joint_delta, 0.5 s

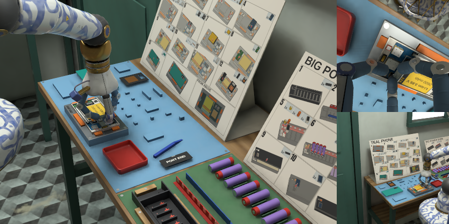R joints -90 -53 -101 127 -65 60 -47, 373 -174 39, 1 -1 -100, 27 96 -1, 18, tips 0 -16 131, 16 8 133, -15 8 133. Torso joints 479. Base. Camera -206 -1054 717, 57 62 -53, 73 -68 0

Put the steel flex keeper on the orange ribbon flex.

R524512516536508491514496t500500500i497499498m503500498 B500500500
